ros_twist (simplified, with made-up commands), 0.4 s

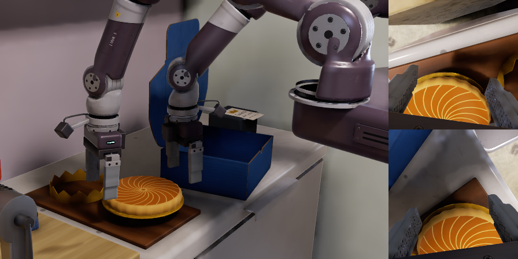R 432 153 97, -2 -5 -100, -96 27 0, 94. L 483 347 98, 1 4 -100, 96 -27 0, 94. Base. Camera -370 951 555, 66 -68 -30, -71 -70 4

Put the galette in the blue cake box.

right_twist: {linear: {x: 0.009, y: 0.014, z: -0.081}, angular: {x: 0.00, y: 0.00, z: 0.00}}
right_gripper: {position: 0.094}
left_twist: {linear: {x: -0.002, y: -0.011, z: -0.079}, angular: {x: 0.00, y: 0.00, z: 0.00}}
left_gripper: {position: 0.094}
cmd_vel: {linear: {x: 0.000, y: 0.000}, angular: {z: 0.000}}
